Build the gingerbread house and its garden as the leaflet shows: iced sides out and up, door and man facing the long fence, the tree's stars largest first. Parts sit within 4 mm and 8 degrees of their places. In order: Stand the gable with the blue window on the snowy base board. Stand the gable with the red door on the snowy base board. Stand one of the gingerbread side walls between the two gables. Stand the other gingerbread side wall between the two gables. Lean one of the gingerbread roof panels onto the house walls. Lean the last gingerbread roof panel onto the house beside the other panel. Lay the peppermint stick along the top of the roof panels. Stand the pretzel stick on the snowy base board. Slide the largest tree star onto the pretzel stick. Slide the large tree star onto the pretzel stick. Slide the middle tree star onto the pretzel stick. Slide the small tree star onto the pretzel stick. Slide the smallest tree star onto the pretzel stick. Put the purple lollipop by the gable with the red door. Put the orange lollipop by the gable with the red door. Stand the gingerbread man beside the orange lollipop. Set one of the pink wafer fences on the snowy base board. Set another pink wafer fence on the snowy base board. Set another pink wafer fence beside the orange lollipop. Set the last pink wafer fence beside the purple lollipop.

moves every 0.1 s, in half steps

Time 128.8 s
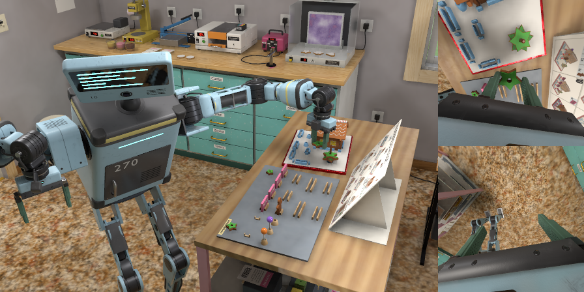C530 R369696497500600499417500445110e297647526 L595728640499600499568500427044e533685685

L567492527503480497500
L547504520501486497500
L529514512502492499500
L512512504
L504506500
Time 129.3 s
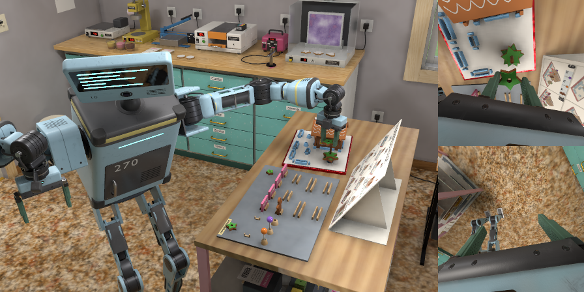C530 R369696497500600499417500445110e297647526 L604729644500600500575500434044e537683679

hold
hold
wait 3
L505500507499500498500
L510500513
L518504523497498499500
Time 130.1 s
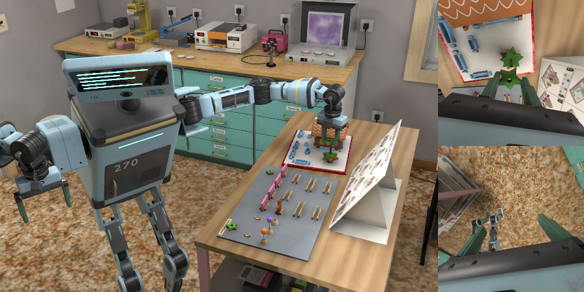C530 R369696497500600499417500445110e297647526 L606729646500600500575499434044e536683679

L521508526
L514512518
L505518507
L503520501
L501522502
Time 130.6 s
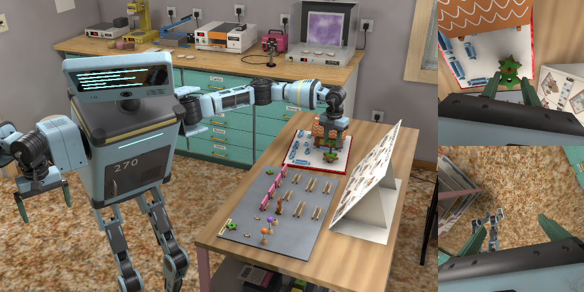C530 R369696497500600499417500445110e297647526 L609734649501600499575499434044e537683678

L500532500
L500542500
L500540500
L500532500
L500520500
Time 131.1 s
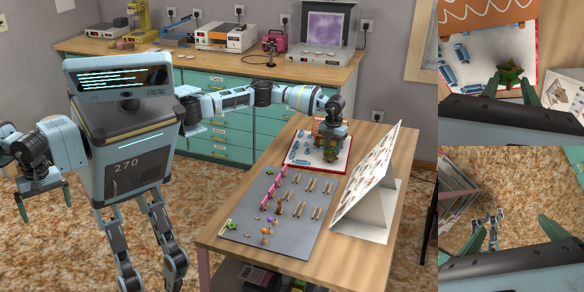C530 R369696497500600499417500445110e297647526 L609743649501600499575499434044e537684678

L500510500
L500504500
hold
hold
L500500500500500500514
L500500500500500500513
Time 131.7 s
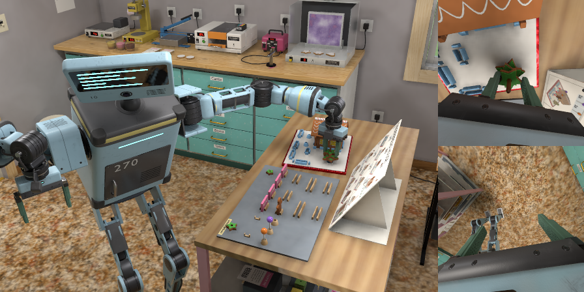C530 R369696497500600499417500445110e297647526 L609744649501600499575499434044e537685678

hold
hold
hold
hold
L500484500
L502466499
